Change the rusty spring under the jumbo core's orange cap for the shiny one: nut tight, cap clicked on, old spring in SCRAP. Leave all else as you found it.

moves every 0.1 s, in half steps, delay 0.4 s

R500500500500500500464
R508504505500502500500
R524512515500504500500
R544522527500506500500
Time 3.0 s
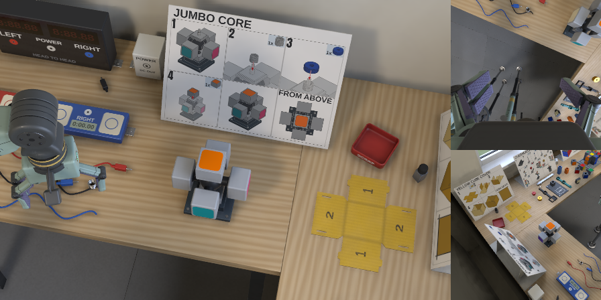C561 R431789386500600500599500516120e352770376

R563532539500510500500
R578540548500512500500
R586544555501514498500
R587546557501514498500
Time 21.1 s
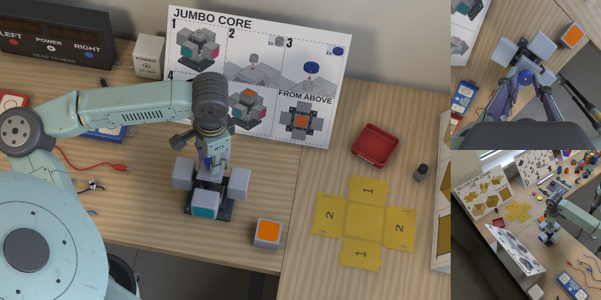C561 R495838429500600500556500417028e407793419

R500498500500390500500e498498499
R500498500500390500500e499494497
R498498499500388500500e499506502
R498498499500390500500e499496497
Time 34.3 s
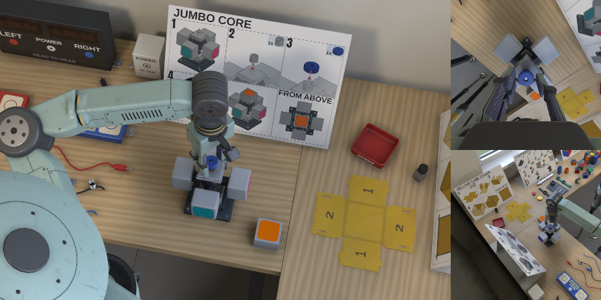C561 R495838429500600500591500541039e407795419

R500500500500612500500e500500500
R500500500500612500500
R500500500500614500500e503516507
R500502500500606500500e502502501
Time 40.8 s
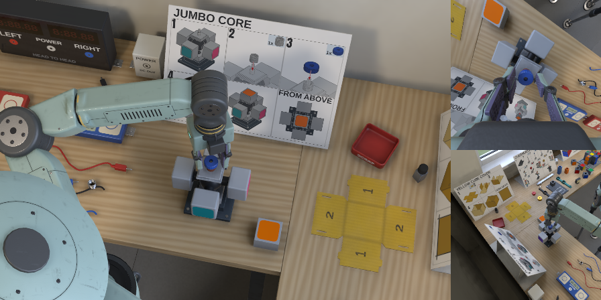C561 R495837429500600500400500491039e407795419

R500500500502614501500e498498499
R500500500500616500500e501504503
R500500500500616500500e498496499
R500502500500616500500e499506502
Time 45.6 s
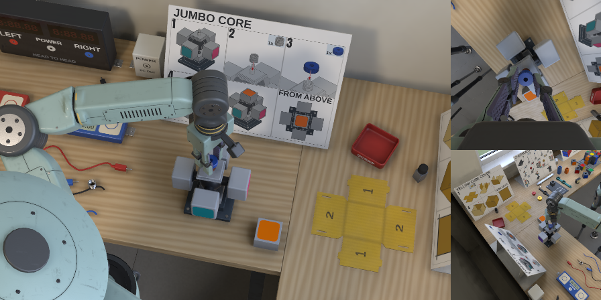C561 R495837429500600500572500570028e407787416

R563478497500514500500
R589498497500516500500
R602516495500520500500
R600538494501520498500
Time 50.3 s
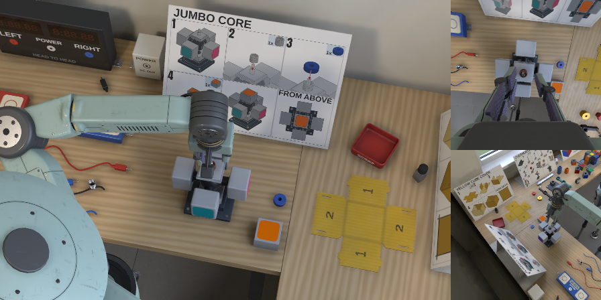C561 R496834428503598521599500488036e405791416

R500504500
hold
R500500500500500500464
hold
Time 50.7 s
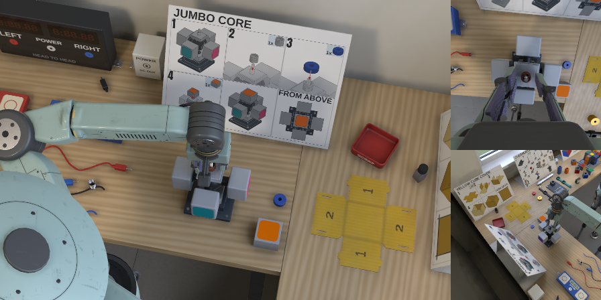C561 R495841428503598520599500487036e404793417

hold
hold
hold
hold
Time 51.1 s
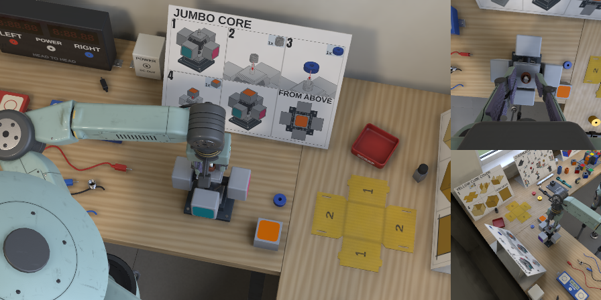C561 R495842428503598520599500487032e404793417

hold
hold
hold
hold
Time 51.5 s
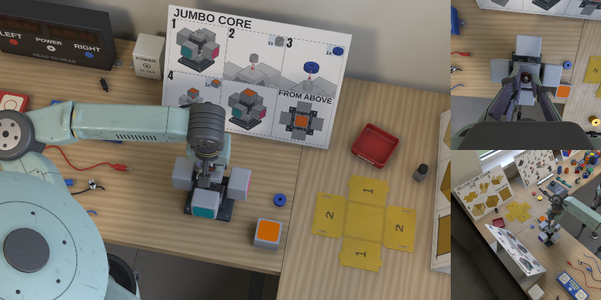C561 R495841428503598520599500487019e404793417

R500482500500502500500
R502464501500504500500
R505450503500506500500
R516448505500506500500
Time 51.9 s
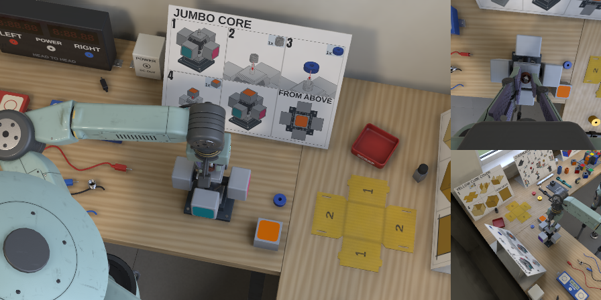C561 R495841428503598520599500487018e404793417

R539464513500508500500
R565486521500508500500
R586504528500508500500
R598514532501510498500
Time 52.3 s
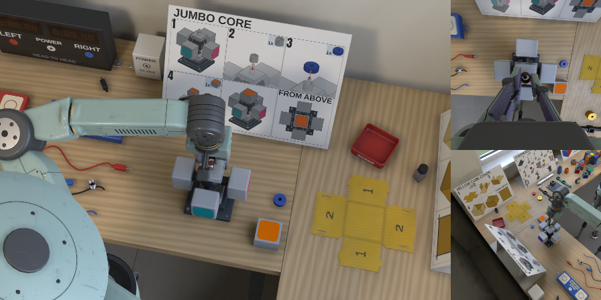C561 R497832429504598520599500484018e406790417

R602522533501512498500
R602526533503510499500
R598528532503510499500
R598530532501510498500
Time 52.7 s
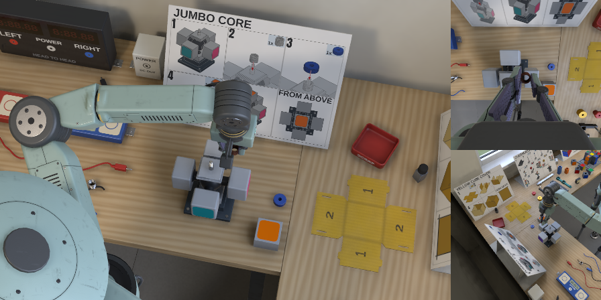C561 R513831434504598519597500478018e422788423

R598532532502512497500
R600536532502512497500
R599536531501510498500
R596538531501510498500
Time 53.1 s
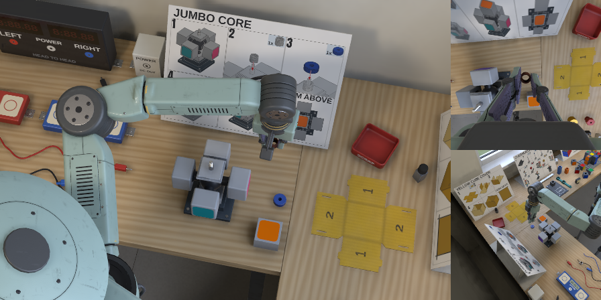C561 R534837441505598519595501470018e442790428

R598540532503512499500
R596542531503512499500
R596544531502510497500
R593548532502510497500
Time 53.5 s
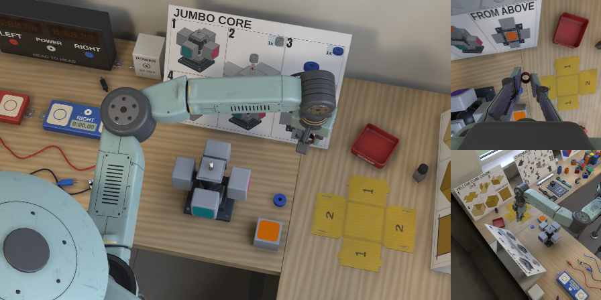C561 R555845448507598518593500463018e461795429

R587550530501510498500
R582550527501510498500
R568548523504508498500
R555544518504508498500
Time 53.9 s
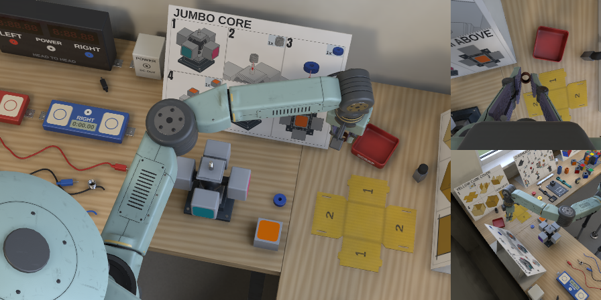C561 R575854454509598518589500455018e482802425

R533536511
R517528506
R506514506501502498500
hold
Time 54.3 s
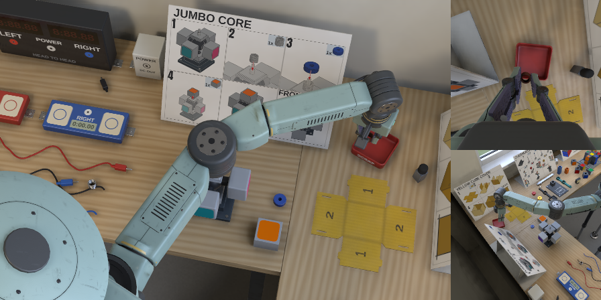C561 R590863459510598517586500450018e499809416

R499500502500500500500
hold
R500504500
R500516500
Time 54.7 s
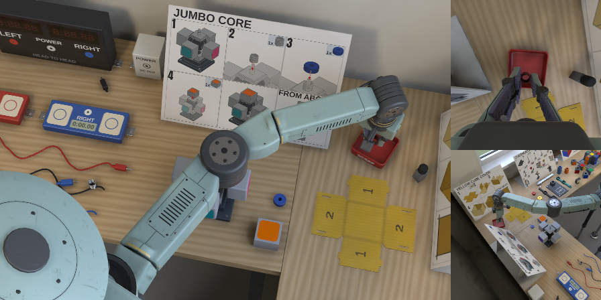C561 R592867460511598518586500448018e502811415

R500530500
R500538500
R500538500
R500532500
R500524500
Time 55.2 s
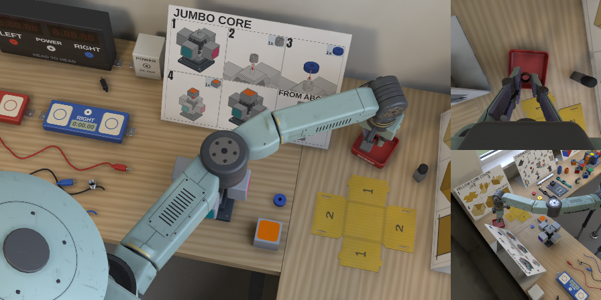C561 R592869460511598518586500449018e502813415

R500512500
hold
hold
R500502500500500500516
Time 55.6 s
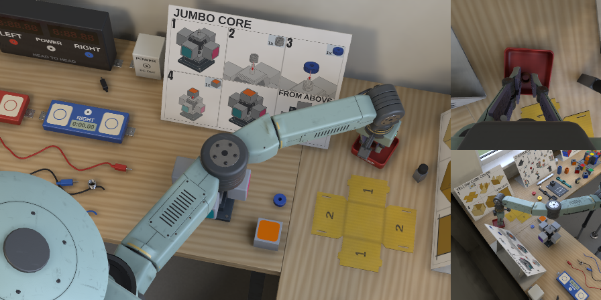C561 R592877460511598518586500449018e502816415

hold
hold
hold
hold
hold
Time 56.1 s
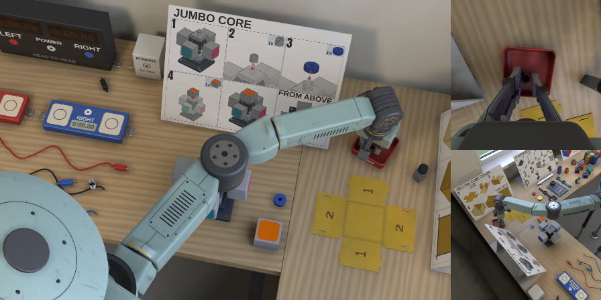C561 R592877460511598518586500449020e502817415

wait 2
R500482500
R500462500500500500508
R494440499500494500500
R485430498500488500500
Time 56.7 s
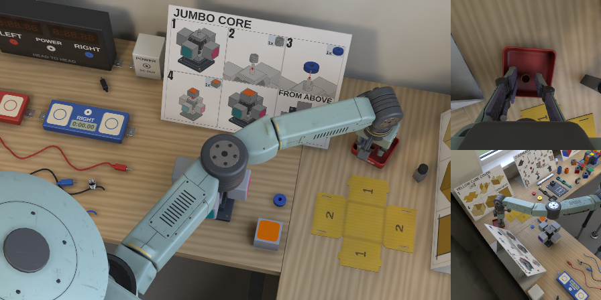C561 R592878460511598518586500449034e502817415

R465424495500482500500
R444428491500478500500
R422432489499474502500
R413442488499472502500
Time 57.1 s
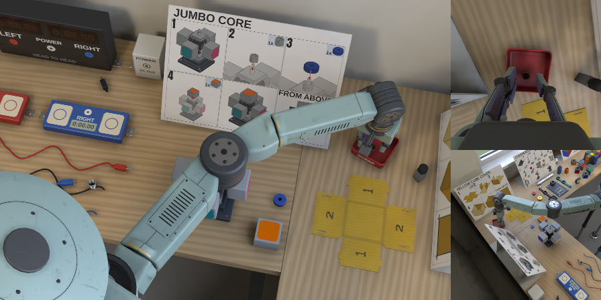C561 R592868460511598518587500451042e500811416

R407452487499472502500
R402458487497472501500
R400464487497472501500
R398468486497472501500
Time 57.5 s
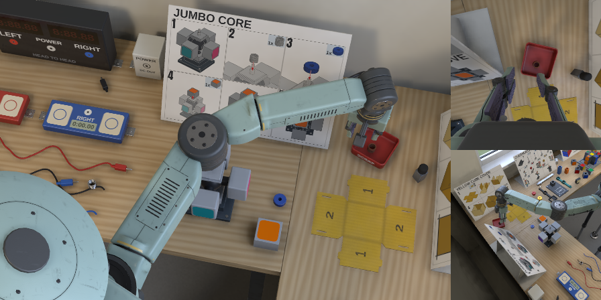C561 R579853458507598520594500466042e485801423

R396472485497472501500e410484512
R396476485496472502500e411484506
R396480485494472501500
R396480485494472501500
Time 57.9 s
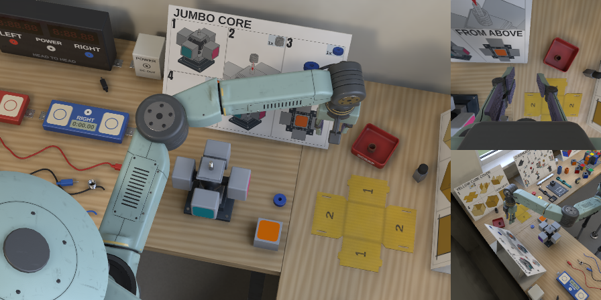C561 R558845455504598521599499486042e465794428

R395484487494472501500
R392486487493472500500
R392488485493472500500
R394490486493472500500
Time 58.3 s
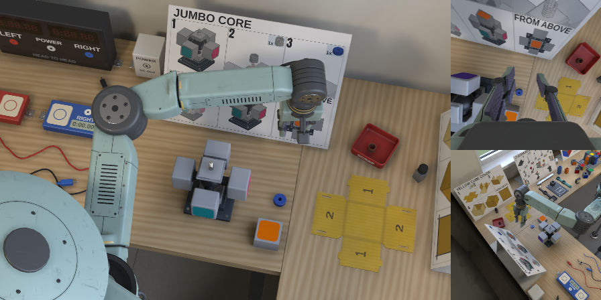C561 R537839452500598520600499506042e445790428

R394494486493472500500
R392498487493472500500
R391500486494472499500
R392502485494472499500
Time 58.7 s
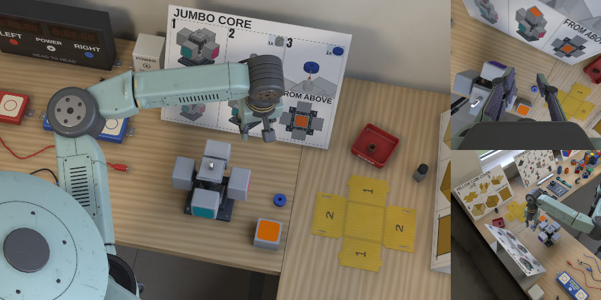C561 R514837449497599516597499526042e425788424

R395504484494472499500
R394508486494472499500
R395512487494472499500
R391516486494472499500
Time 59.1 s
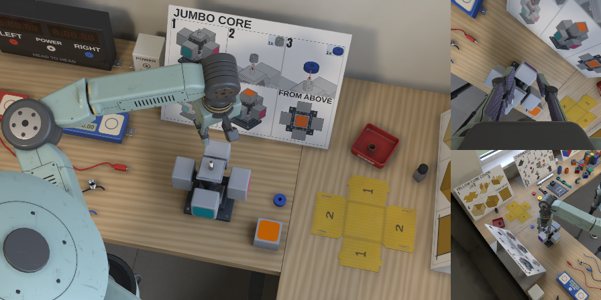C561 R492836446495599512589499545042e405789416

R397520488497472498500
R398526486497472498500
R401532485497474498500
R400538487495472497500e444504416
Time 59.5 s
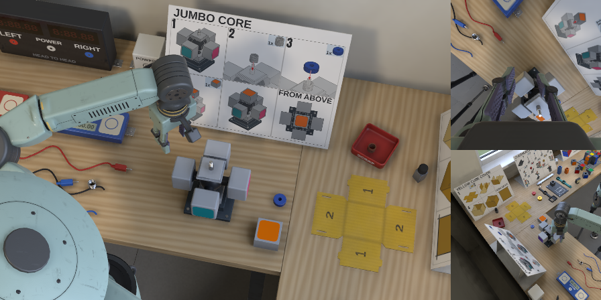C561 R469838442495600507578500562042e387793404

R404548488495472497500e451498413
R411556487497472498500
R426568490498474496500
R439576493498474496500
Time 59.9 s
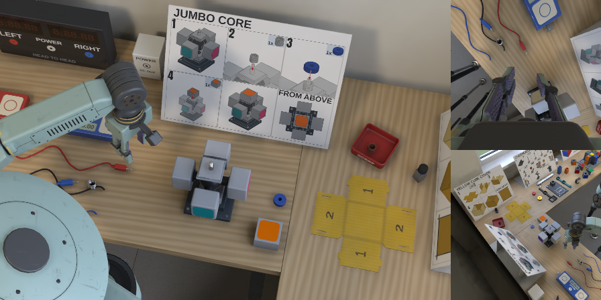C561 R447844440496600504564499577042e373797387

R461572495498478499500
R476562497498482499500
R489546498498488499500
R494528499500492500500
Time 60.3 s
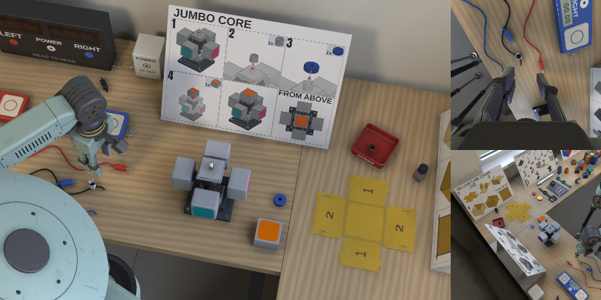C561 R430857437499600501548500588042e365804373

R498514499
hold
hold
hold
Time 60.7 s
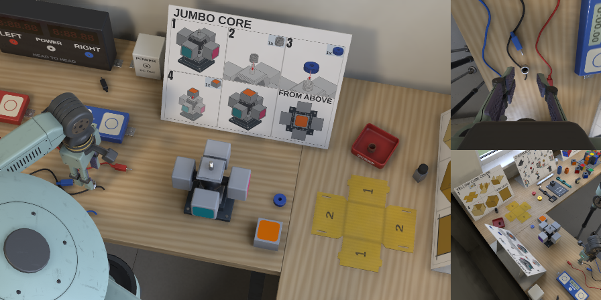C561 R425869437500600500537500593042e363809371

hold
R500512500
R501524498500500500492
R503534499
R501534498
R501528498
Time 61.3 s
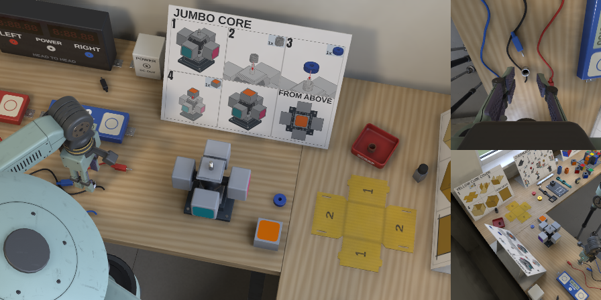C561 R425870436500600500536500593042e363809371

R500520500
hold
hold
hold
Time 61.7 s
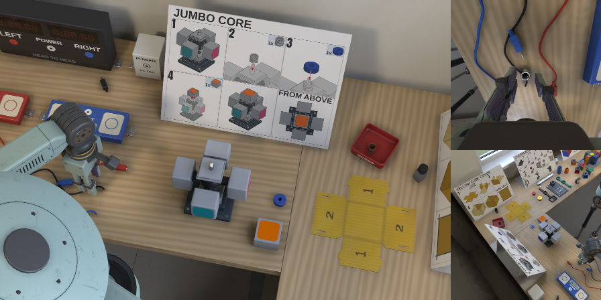C561 R425877436500600500536500593034e363812371

R498500499500500500466
hold
R500500500
hold
hold
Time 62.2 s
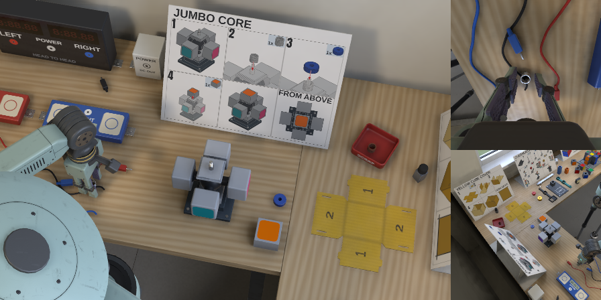C561 R425879436500600500536500593034e363813371

hold
hold
hold
hold
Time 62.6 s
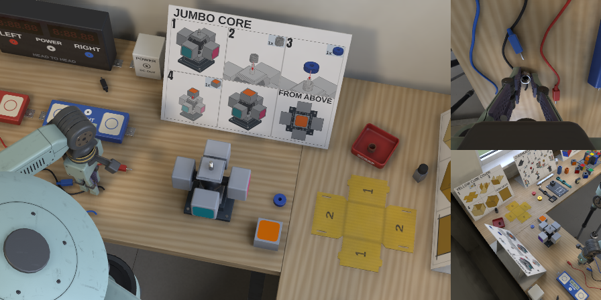C561 R425879436500600500536500593019e363813371

hold
R502482501
R507460500500502500500
R530440497500508500500
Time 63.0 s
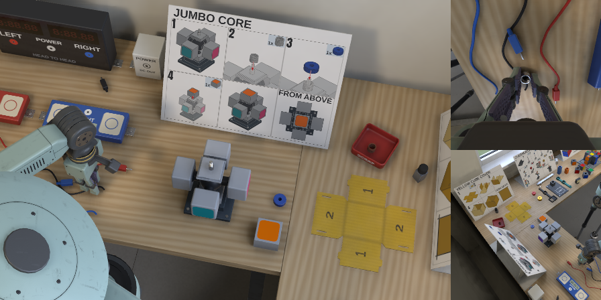C561 R425879436500600500536500593018e363813371

R555432494500512500500
R575428493500516500500
R583430491498518499500
R586432490498516499500
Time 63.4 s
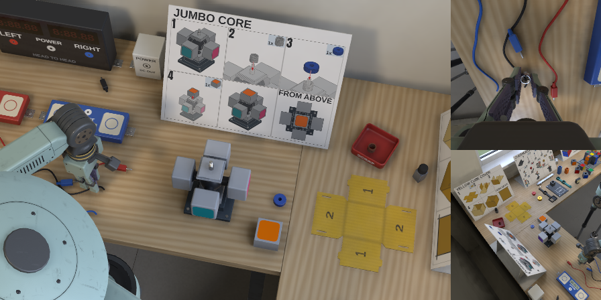C561 R426873436500600500537500593018e364809372

R591432490498516499500
R591436490498516499500
R591438490501518498500
R592440491501518498500
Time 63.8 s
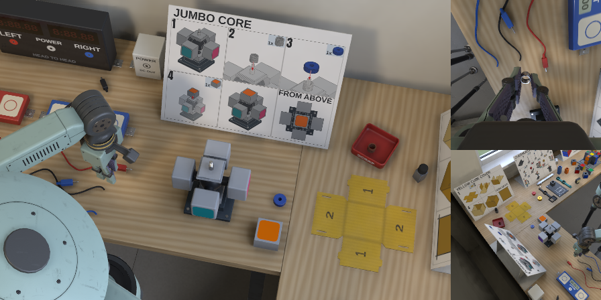C561 R443858434500600500548500588018e370800384

R592442491500516500500
R595442491498516499500
R598444490500518500500
R593454490501516498500
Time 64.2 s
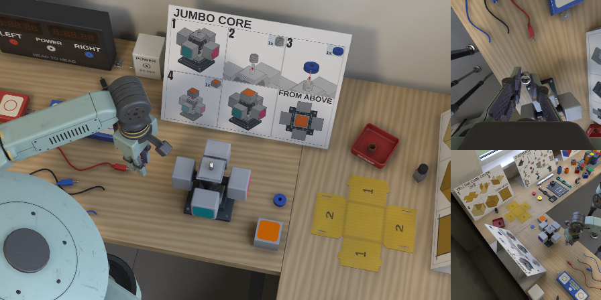C561 R462844432500600500558500581018e382792397

R585466492501514498500
R568486493499512497500
R548506495498510499500
R525520497
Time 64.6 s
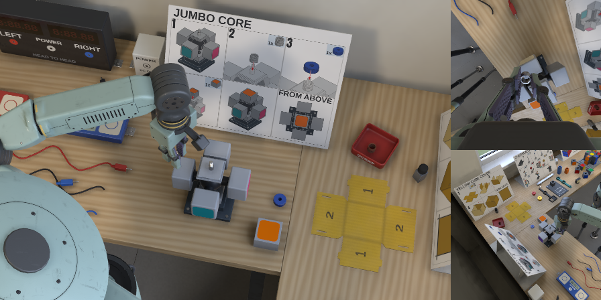C561 R482832430499600500568501573018e398784408

R510522499
R500514500
hold
hold
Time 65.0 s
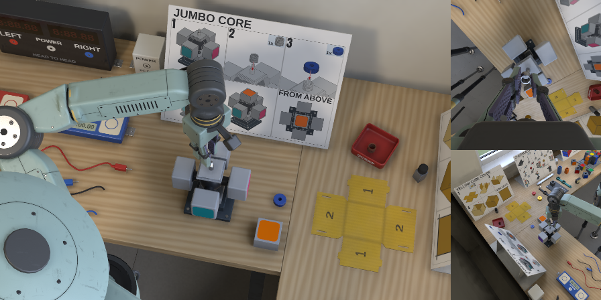C561 R495830429500600499574501568018e408783414

hold
R500510500
R500520500
R500524500
